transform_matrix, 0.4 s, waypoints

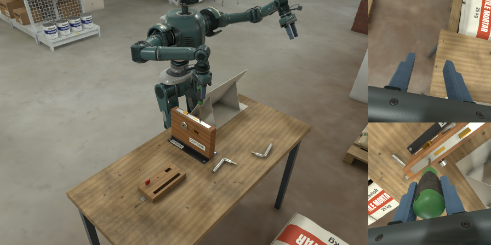R 481 -357 366, 0 0 -100, -91 41 -1, 33. L 544 380 466, 57 0 -82, 1 -100 0, 43. Base. Camera 1282 -1297 1131, -56 57 -60, 72 70 0
right matrix: -0.408 -0.913 0.005 0.481 -0.913 0.408 -0.003 -0.357 0.001 -0.005 -1.000 0.366; gripper: 0.033
left matrix: 0.821 0.010 0.570 0.544 0.009 -1.000 0.005 0.380 0.570 0.001 -0.822 0.466; gripper: 0.043
base: 0.000 0.000 0.000

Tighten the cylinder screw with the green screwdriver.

right matrix: 0.478 -0.878 0.012 0.482 -0.878 -0.478 -0.003 -0.357 0.008 -0.009 -1.000 0.370; gripper: 0.000
left matrix: 0.821 0.010 0.570 0.544 0.009 -1.000 0.005 0.380 0.570 0.001 -0.821 0.466
